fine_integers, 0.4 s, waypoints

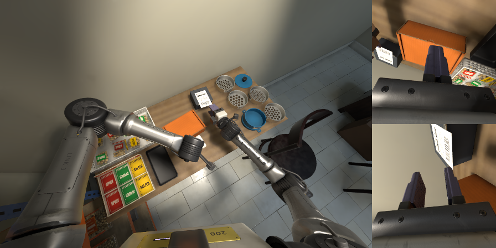R 553 -183 132, 90 32 -30, -30 -7 -95, 34. L 338 -53 198, 23 -15 -96, -43 87 -24, 0. Base. Head -5 69. Camera 216 -4 796, 36 -3 -93, -8 -100 0
55338,-18289,13210,-15810,11641,-8079,3422,33781,-5314,19805,-6902,28492,-2938,0,0,0,0,-806,11970

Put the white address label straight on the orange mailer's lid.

55489,-18903,13210,-15453,11543,-8756,3422,33869,-5451,19820,-6899,28481,-2948,3,-48,-23,1,-810,11962
